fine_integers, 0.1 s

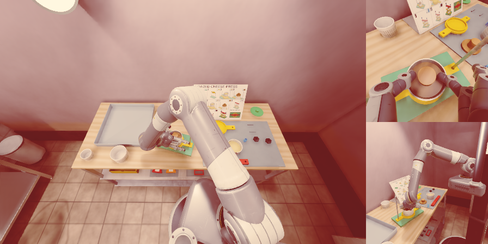R 438 397 107, 63 -28 -72, -41 -91 0, 52, tips 0 -39 176, 30 111 168, 0 36 178, -30 113 167. Base. Head 19 55. Camera 8 181 980, 54 19 -82, 33 -94 0
43805,39745,10710,27200,-5775,10858,5189,0,-3870,17575,3034,11058,16769,0,3649,17796,-3034,11270,16673,0,0,0,3390,9659

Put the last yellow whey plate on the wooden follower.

43827,39717,10955,27225,-5716,10869,5236,0,-3943,17575,3034,12310,15816,0,3690,17788,-3034,12316,15775,-1,2,1,3385,9659
